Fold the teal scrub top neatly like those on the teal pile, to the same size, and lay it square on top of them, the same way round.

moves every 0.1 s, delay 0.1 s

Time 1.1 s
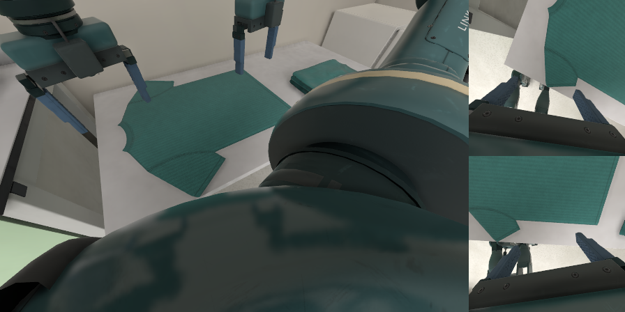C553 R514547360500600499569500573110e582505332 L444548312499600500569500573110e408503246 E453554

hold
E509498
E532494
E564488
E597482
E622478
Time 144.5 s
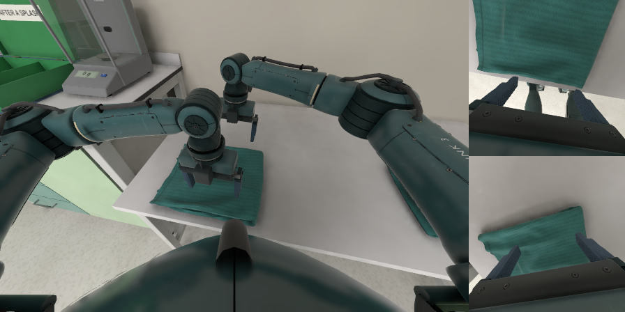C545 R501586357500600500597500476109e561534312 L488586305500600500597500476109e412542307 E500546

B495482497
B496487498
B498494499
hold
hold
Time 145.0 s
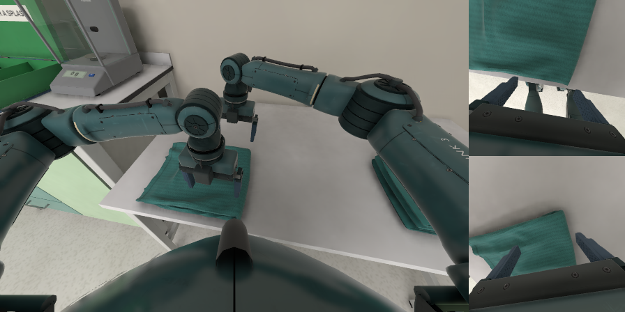C545 R500586357500600500597500476109e561534312 L487586305499600500597500476109e412542307 E500546

hold
hold
R502502500500500500460 L503502500500500500460
R504505499500499500460 L506505501500499500460
R506507499500499500460 L508507501500499500460
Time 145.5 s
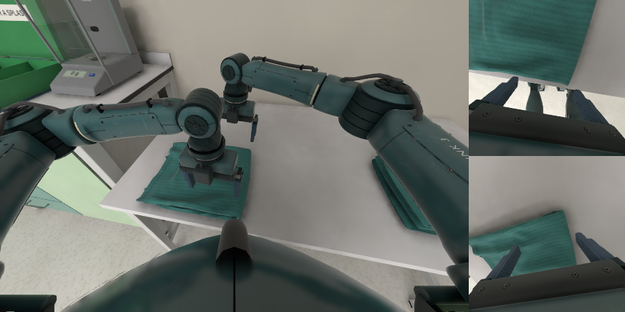C545 R501587357500600500597500476105e561534312 L488587305500600500597500476104e413542307 E500546

R507508499500499500460 L509508501500499500460
R508509499500499500460 L510508501500499500460
R508509499500499500466 L511509501500499500466
R508510499 L512510501
R509511499500499500500 L512511502
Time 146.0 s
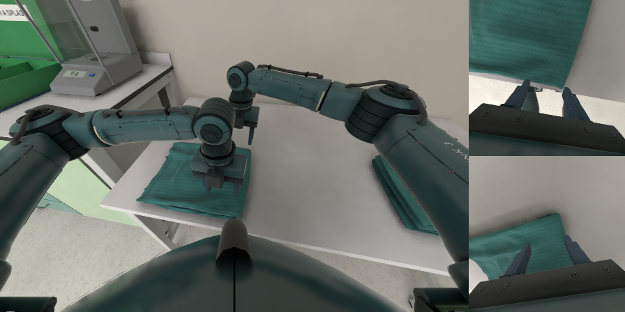C545 R505591356500600500598500478060e565536312 L493591306499600500598501478059e418545309 E500546

R510511499 L513511502500499499500
R509510499500499500500 L513510501
R509510499 L512510501500499500500
R508510499500499500500 L511510501500499500500
R508509499 L510509501500499500500
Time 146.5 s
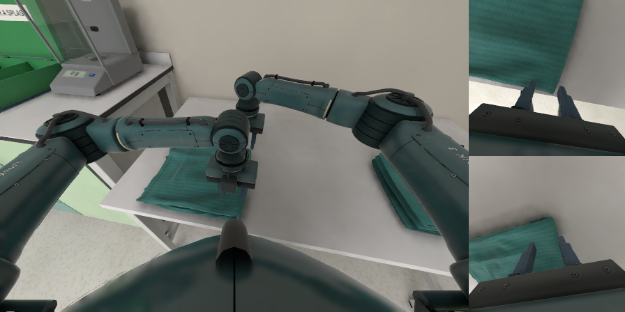C545 R510597356500600500598500480044e571540311 L501598307500600500598500480043e426549310 E500546

R507508499500499500500 L509507501500499500500
R506507499 L508506501
R505506500 L506506501500499500500
R503503500 L504504501
L501501500
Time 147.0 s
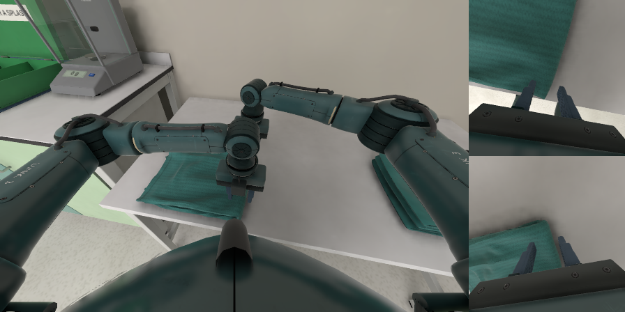C545 R513601355500600500598500481044e574541310 L505601307500600500598500481043e429550311 E500546

hold
hold
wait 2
R499500500
hold
hold
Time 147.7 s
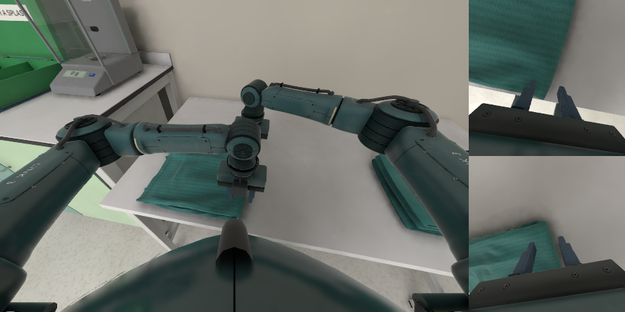C545 R513601355500600500598500481044e574542310 L505601307500600500598500481043e429550311 E500546

hold
R499502500 L500502500
R499504500 L500504500
R499506500 L499506500
R499506500 L499507499
R499507500 L499507499
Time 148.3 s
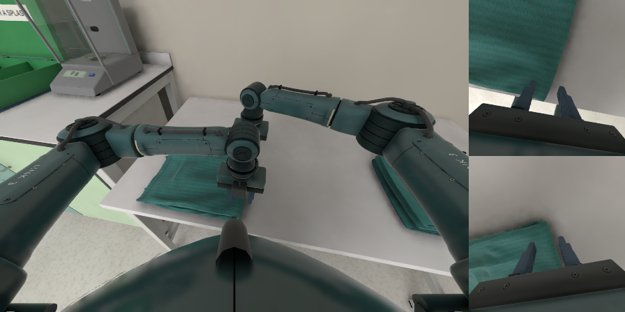C545 R513603355500600500598500481044e573542310 L505603307500600500598500481043e429551310 E500546

R499508499 L499508499
R499509499 L499509499
R499509500 L499509499
R499509500 L499509499
R499509500e497500501 L500508499
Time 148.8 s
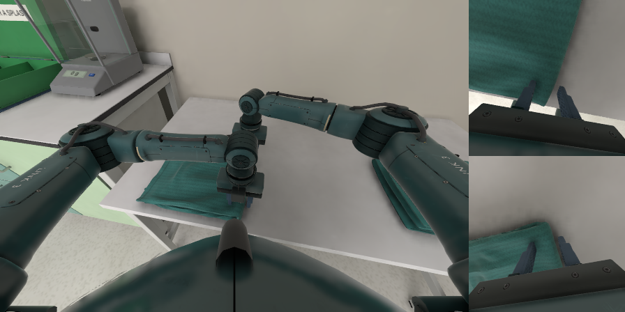C545 R512608355500600500598500481044e573545310 L504608306500600500598500481043e429554310 E500546

R499508500 L500507500
R499506500500499500500 L499507500
R499506499 L499507499
R499505500 L500505499
R500503500
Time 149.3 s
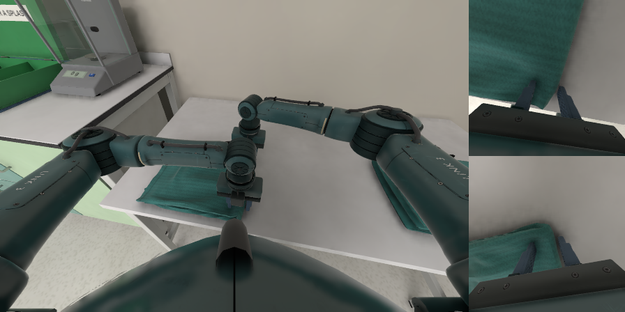C545 R512612355500600500598500481044e572546310 L504612306500600500598500481043e428556309 E500546

R500502500500500500496 L500501500500500500496
R501501500
R501501499500500500492 L501501500500500499495
R502501499
R502501500500500499494 L502500499500500500494
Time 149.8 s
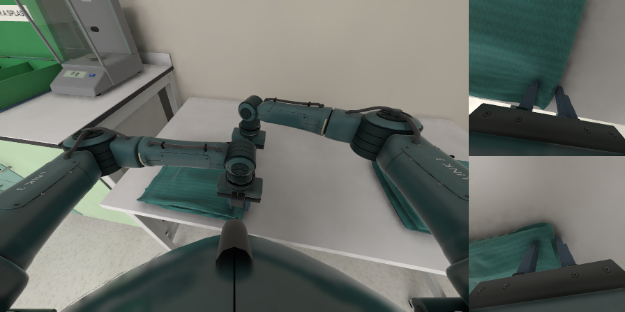C545 R512612355499600500598501482035e572546310 L504613306500600500598500481035e428556309 E500546

R502501500
R502501500500500500495 L502501500500500500495
R502501500
R502501500499501500494 L502501500500500500494
R502501500
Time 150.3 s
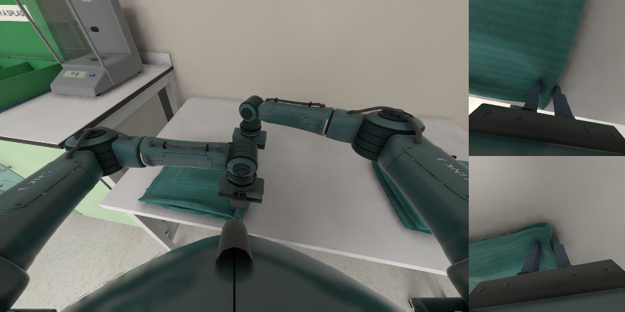C545 R513612355499600500598501482021e572546310 L505612306500600500598500481021e429556309 E500546

R502501500500500499495 L501501500500500500495
R502501500 L501500500
R502501500500500500500 L502500500
hold
hold
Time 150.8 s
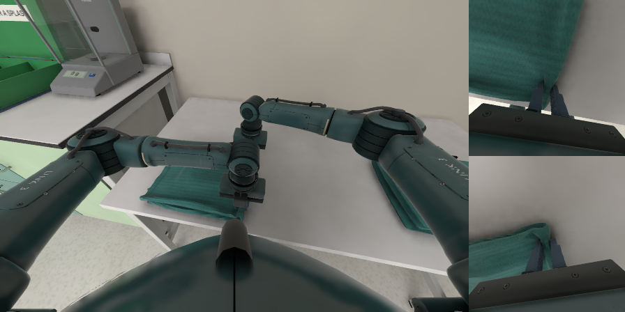C545 R513612355500600500598500481015e573546310 L506612306500600500598501481015e430556309 E500546

R500501500500500500492 L500501500500500499492
R500501500500500500492 L500501500500500499492
hold
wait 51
R500499500 L500499500
R500493500e500492500 L500493500e501490501
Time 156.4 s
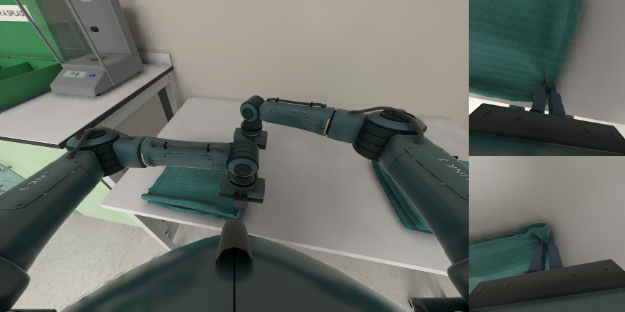C545 R513612355500600500598500481008e573546310 L506612306500600500598500481008e430556309 E500546

R500485500e499484500 L500485500e501482501
R500478501e499479500 L500478500e501478500
R500474500e500477500 L500474500e501477500
R500473500e500476500 L500474500e501476501
R500478500e500479500 L500478499e501479501
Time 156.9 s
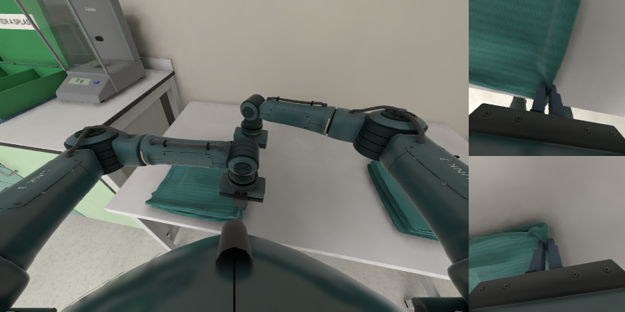C545 R514611354500600500598500481008e573546310 L506611306500600500598500481008e430555310 E500546

R499483500e499482500 L500483499e501482500
R499482500e499481500 L500482500e501481500
R500481500e499481500 L500482500e501481500
R500481500e500481500 L500481500e501481500
R500485500e499483500 L500485500e501484499
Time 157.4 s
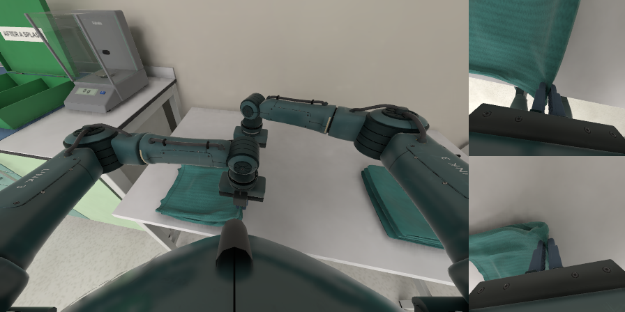C545 R513610354500600500598500481008e573545310 L506611306500600500598500481008e430555310 E500546

R500491500e499488500 L500491500e501488499
hold
hold
hold
hold
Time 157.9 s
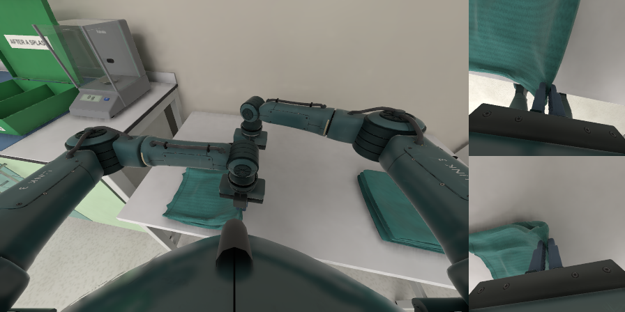C545 R513613354500600500598500481008e573546310 L505613306500600500598500481008e430556309 E500546

hold
hold
R501494500 L501494500
R503488500 L502489500499500501500
R503485500 L503486499
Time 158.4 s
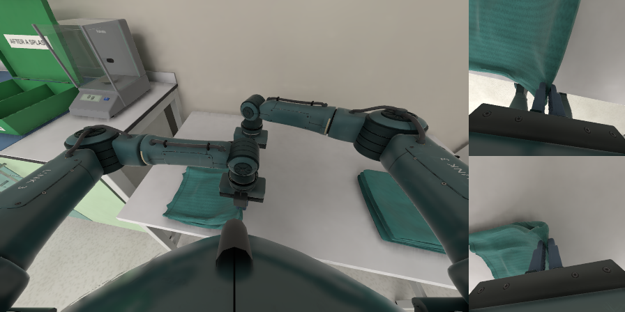C545 R514611354500600500598500481008e573546310 L506611306500600500598500481008e430555310 E500546

R503485500 L504485499500500500500
R504484499 L504483499
R505483499 L504482499
R505481499500500499500 L504482499
R505480499 L505481499500500499500
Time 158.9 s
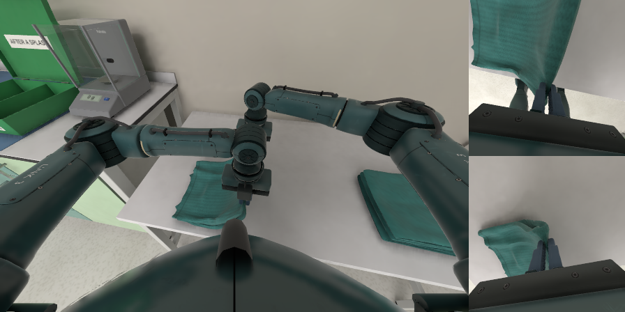C545 R516601354500600500598500481008e577541309 L508601305500600500598500481008e433550311 E500546

R505480499 L506480499
R507480499 L507480498499500499500
R508479498e507487498 L508479499e503496502
R508479498e507486498 L508479499500500499500e508489502
R509478498 L509478498500500499500e509486502
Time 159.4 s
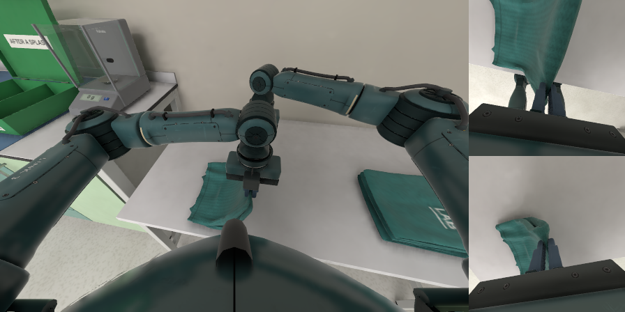C545 R520589353501600500598499481008e580535308 L512589304502600499598498481008e436545312 E500546

R510477498 L510478498500500498500e507486502
R510478498500500499500 L510479498499500498500e509490501
R511478498 L511477498499500498500e510491501
R512477498 L512477498500500498500e511488501
R513478497499500499500 L513479497500500497500e510488501
